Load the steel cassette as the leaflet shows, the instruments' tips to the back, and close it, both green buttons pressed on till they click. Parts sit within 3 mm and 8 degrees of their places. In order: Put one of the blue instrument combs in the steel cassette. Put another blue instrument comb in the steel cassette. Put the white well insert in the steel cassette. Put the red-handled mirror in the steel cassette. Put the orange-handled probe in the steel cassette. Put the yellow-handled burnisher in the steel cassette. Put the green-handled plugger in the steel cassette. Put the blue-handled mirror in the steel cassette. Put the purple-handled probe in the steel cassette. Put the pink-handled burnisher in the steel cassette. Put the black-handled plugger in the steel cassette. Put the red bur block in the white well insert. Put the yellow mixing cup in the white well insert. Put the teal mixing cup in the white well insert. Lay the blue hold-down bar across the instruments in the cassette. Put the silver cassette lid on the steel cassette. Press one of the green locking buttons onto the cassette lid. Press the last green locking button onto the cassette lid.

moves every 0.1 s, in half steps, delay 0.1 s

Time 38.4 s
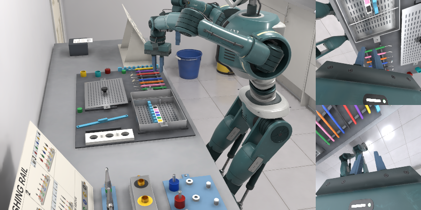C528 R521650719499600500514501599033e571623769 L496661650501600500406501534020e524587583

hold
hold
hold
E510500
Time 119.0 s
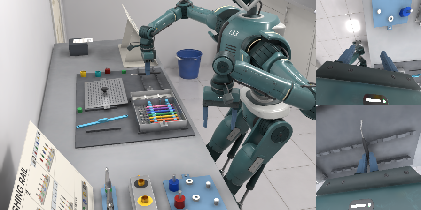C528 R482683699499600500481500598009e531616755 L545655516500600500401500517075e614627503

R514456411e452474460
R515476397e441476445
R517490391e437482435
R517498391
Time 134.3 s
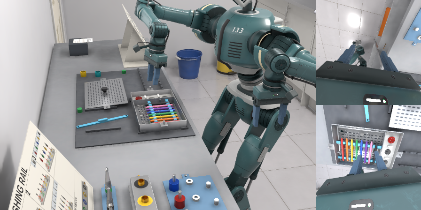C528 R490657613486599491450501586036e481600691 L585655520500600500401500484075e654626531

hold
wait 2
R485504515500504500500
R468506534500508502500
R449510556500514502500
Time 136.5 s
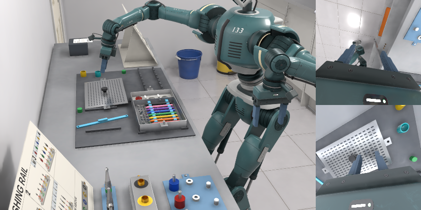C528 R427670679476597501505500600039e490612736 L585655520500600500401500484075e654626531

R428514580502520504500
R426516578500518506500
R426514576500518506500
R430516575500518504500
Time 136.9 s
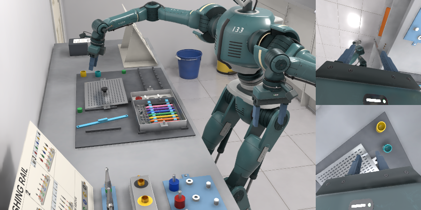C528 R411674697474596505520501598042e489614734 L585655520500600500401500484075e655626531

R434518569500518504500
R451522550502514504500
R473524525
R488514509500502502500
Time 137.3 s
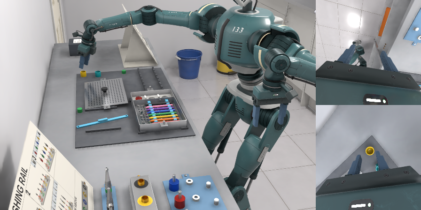C528 R397678712472596508532501595042e485617727 L585655520500600500401500484075e655626531

R496504502
hold
hold
R500518498
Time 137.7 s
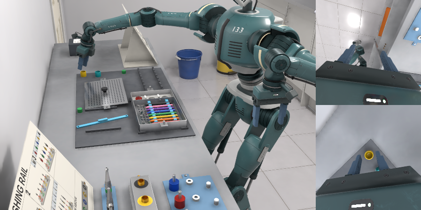C528 R396680713472596508533502594042e484618725 L585655520500600500401500484075e655626531

R500536498
R500538498
R500530500
R500516500
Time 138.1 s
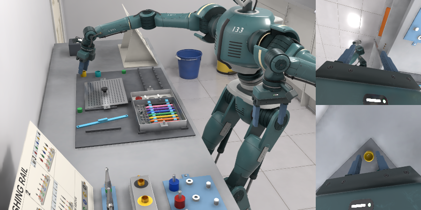C528 R396687713472596508533502594042e484621724 L585655520500600500401500484075e655626531

hold
hold
R500498498500500498484
hold
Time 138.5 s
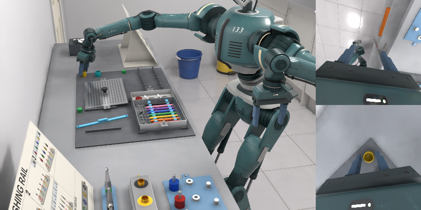C528 R396688713472596508533502594041e484622724 L585655520500600500401500484075e655626531

hold
hold
R500496500
R502478500500500500496
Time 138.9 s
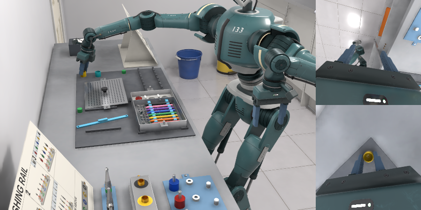C528 R396688712472596508533501594029e484622723 L585655520500600500401500484075e655626531

R506458496
R523438481500496500500
R542430464500494500500e524458547
R561442449500490500500e529460552
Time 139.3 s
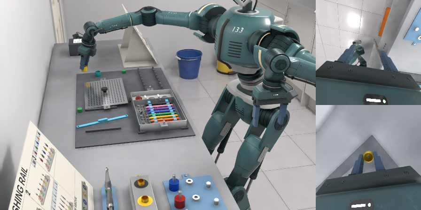C528 R399677709472596508531501595029e485618727 L585655520500600500401500484075e655626531

R575464440500488500500e530478550
R581484434500486498500
R584494430500486498500
R586498428500486498500
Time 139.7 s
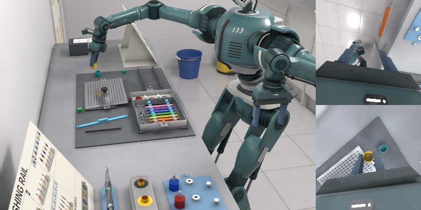C528 R416670696471595506522501598029e491612738 L585655520500600500401500484075e654626531

R584500428498486498500
R584502430498486498500
R586502430500486498500
R586500428500486500500e496492494
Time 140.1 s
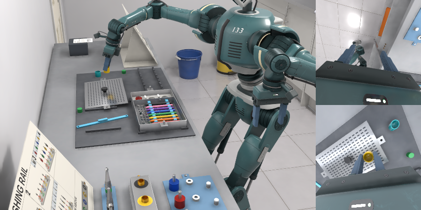C528 R434670681471596503512501599029e494612741 L585655520500600500401500484075e654626531

R584500430500486500500e491490486
R584500430500486498500e487492481
R582500430498486498500e483492473
R584502428500486498500e478490463
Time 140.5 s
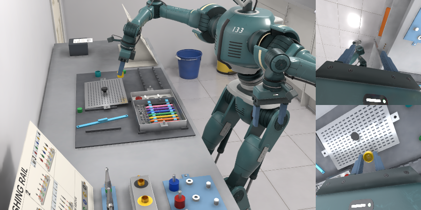C528 R452670666470595500501501600029e492611739 L585655520500600500401500484075e654626531

R584500430500486500500e476488455
R581500432500486500500
R584500430500486498500
R584500430500486498500
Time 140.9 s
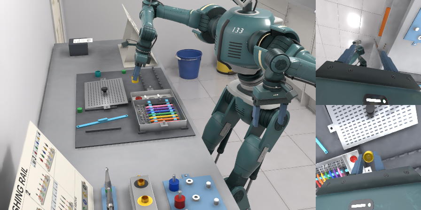C528 R471670651470595497491500600029e487608729 L585655520500600500401500484075e654626531

R579506434500488500500
R563530447498490500500
R544554464498492500500
R521558483e492520468
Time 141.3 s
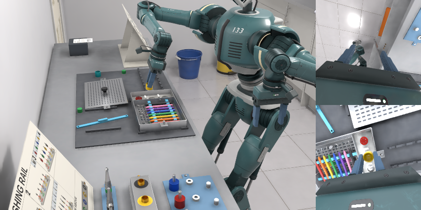C528 R486674638471595494482501598029e481608714 L585655520500600500401500484075e654626531

R506546496
R500524500
hold
hold
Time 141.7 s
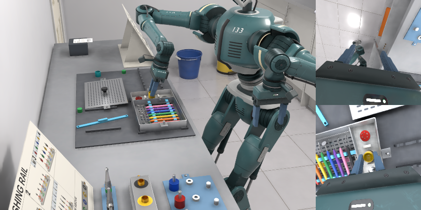C528 R488682637471595494481501598029e480612709 L585655520500600500401500484075e654626531

R500500500
R500504502
R500508502502500498500
R500510502
R500510500500500500500
R502512500
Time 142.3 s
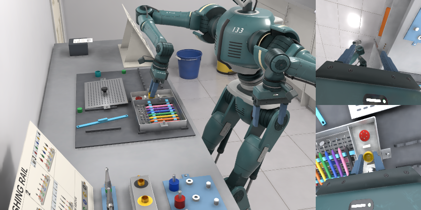C528 R488684637472596495481500598029e480613709 L585655520500600500401500484075e654626531

R502512500
R500510500
R500510500
hold
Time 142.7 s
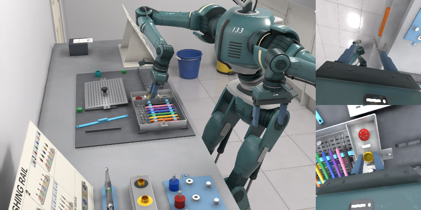C528 R488686637471596494482501598029e480614709 L585655520500600500401500484075e654626531

hold
R500500500500500500510
R500500500500500500507
hold
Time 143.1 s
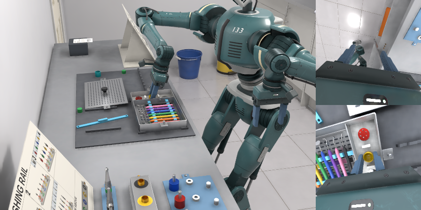C528 R488687637471596494482501598030e480614709 L585655520500600500401500484075e654626531

hold
hold
R500484502
R498460502
R487442511500500498500
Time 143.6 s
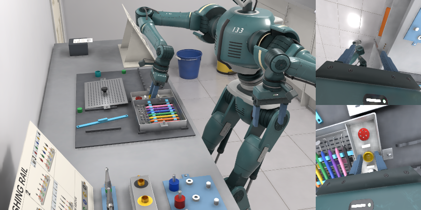C528 R488686637471596494482501598036e480614709 L585655520500600500401500484075e654626531

R473436527500502496500
R451454552500506494500
R434482569500508492500
R426498578500508492500
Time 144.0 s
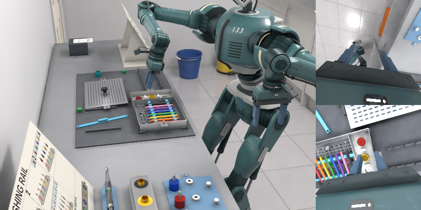C528 R482674643474596495483501599036e483609719 L585655520500600500401500484075e654626531

R424502580500508492503
R422502580500508492500e535506564
R424502580500508490500
R424500578500508490500
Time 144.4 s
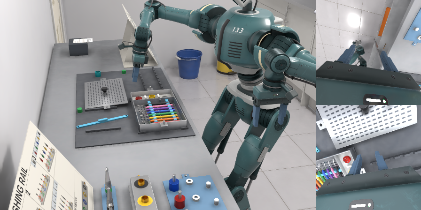C528 R465674660480598496489502599039e490611736 L585655520500600500401500484075e654626531

R424502580502508492500
R426502580502508492500
R424502580500508492500
R424502578500508492500
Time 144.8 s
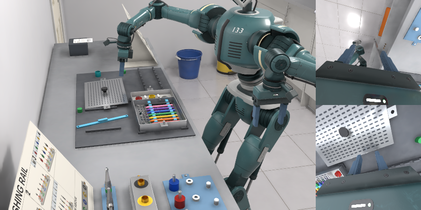C528 R449674678487599497495502600039e495613744 L585655520500600500401500484075e654626531

R424500578502508492503e496494494
R422500580502508492500
R422500580500508492500
R426508578500506492500
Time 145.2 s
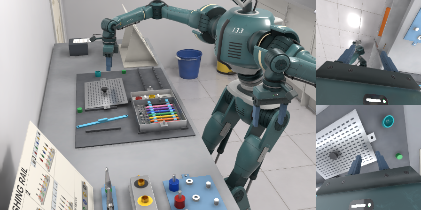C528 R432674695494600498502502600042e495613743 L585655520500600500401500484075e654627531

R428516575502506494500
R447526555502506496500
R470534531502504498500
R487526511
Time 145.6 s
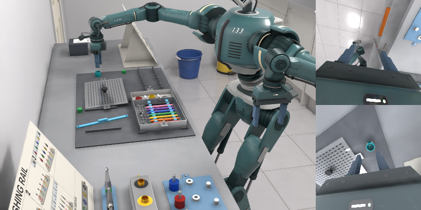C528 R418677710499600498507502600042e489615735 L585655520500600500401500484075e654627531

hold
R498500500500500500500
hold
R500500500
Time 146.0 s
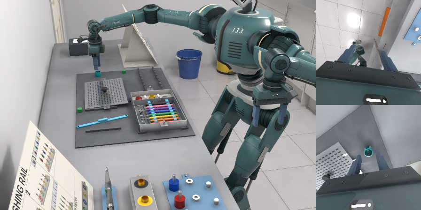C528 R416680712500600499507501600042e488616733 L585655520500600500401500484075e654627531

R500502500
R502514500
R502532500
R502538500
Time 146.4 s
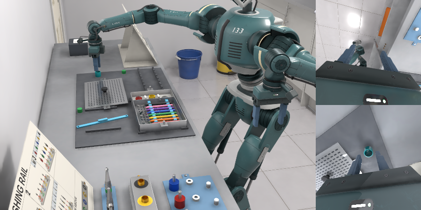C528 R416682712500600498507502600042e488617733 L585655520500600500401500484075e654627531

R500534500
R500520498
R500508498
hold
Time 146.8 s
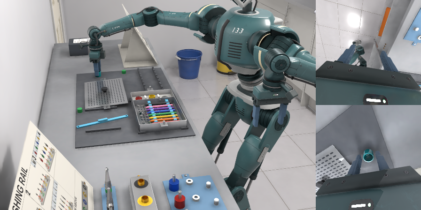C528 R416689712500600499507501600042e488619732 L585655520500600500401500484075e654627531

R500500500500502500484
hold
hold
hold
